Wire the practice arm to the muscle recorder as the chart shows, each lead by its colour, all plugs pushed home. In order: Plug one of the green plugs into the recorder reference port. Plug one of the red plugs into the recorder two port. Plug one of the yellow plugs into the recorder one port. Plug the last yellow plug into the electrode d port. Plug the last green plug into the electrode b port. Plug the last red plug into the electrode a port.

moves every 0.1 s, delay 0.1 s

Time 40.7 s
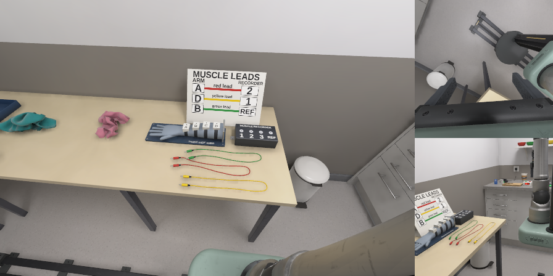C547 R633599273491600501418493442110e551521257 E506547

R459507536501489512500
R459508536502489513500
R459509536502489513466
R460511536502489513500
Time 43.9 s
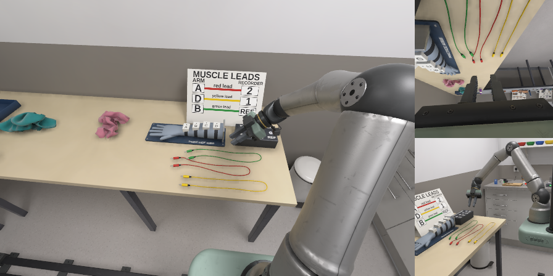C547 R521635374427568495506500400024e561538304 E506547

R473517521500502501504
R475518520
R475519520501501500500
R475520519501502500500
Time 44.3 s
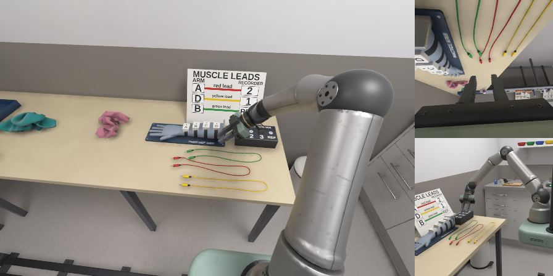C547 R509643383426568496504499400028e559545314 E506547

R476522518
R477523516500502501500
R477525515500502501500
R477526512501502500500
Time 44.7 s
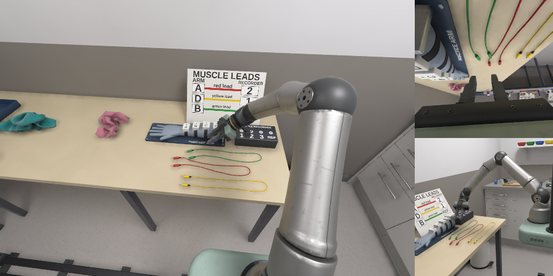C547 R499653391426567498502500400028e556553324 E506547

R478527510501502500500
R483523506
R488517503
R493509501
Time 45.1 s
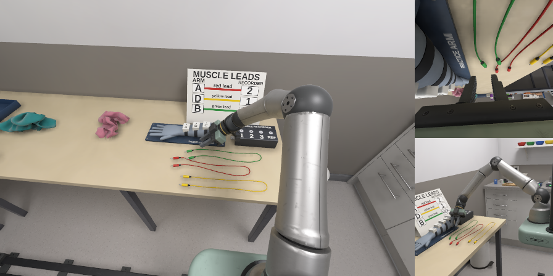C547 R490664395426567500500500400028e553562331 E506547

hold
hold
hold
R493504500
R485509500
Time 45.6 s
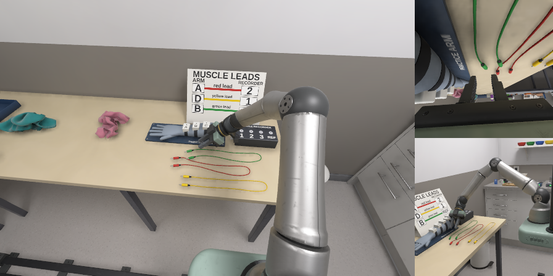C547 R489665395426567500500500400028e552563332 E506547

R478515499
R475518499
R479517499
R486515499500500500494
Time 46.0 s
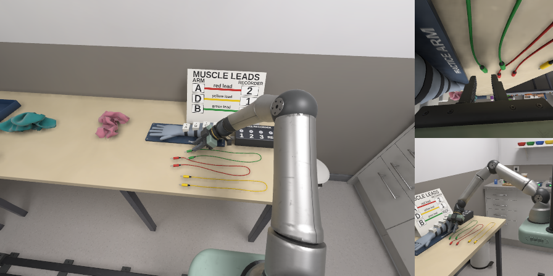C547 R480671395426567500500500400028e548568336 E506547

R491511500
R494509500
hold
hold
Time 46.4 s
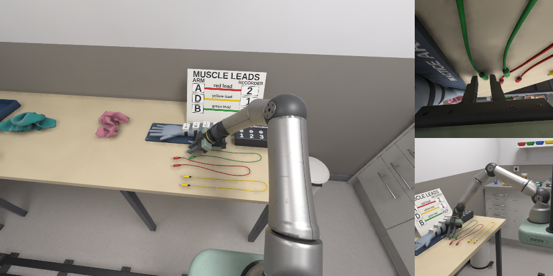C547 R475676395426567500500500400022e546572338 E506547

R500500500
R500500500500500500493
hold
R500500500
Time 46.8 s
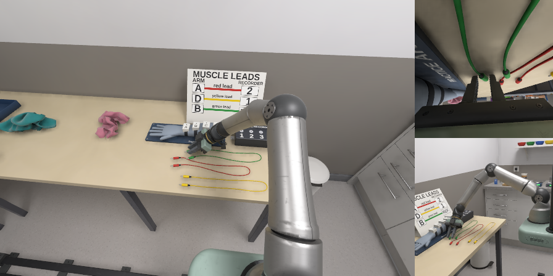C547 R475677395426567500500500400015e546572338 E506547

hold
hold
hold
R500502500
R500503500500500500496
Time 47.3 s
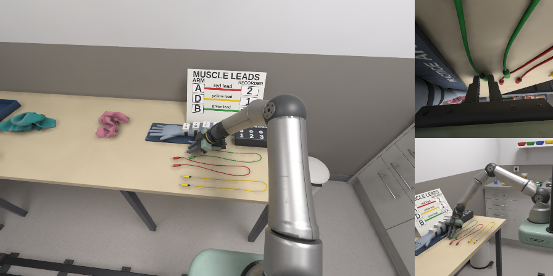C547 R475677395426567500500500400015e546572338 E506547

hold
hold
R500501500500500500494
R500501500500500500494
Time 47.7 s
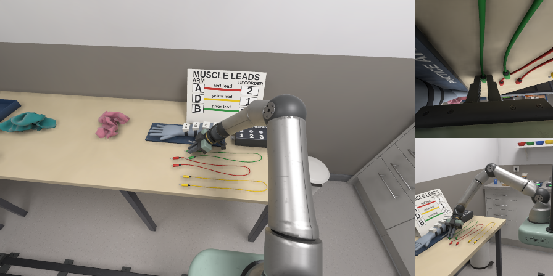C547 R475677395425567500500500400011e546573339 E506547

R500501500500500500494
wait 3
R502490499e504493496
R504480498
R504475497
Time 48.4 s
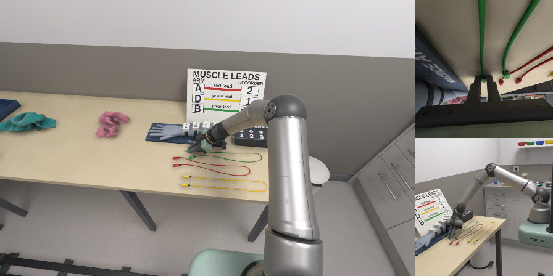C547 R475676394425567500500500400011e547571338 E506547

R503477497
R502486498
hold
hold
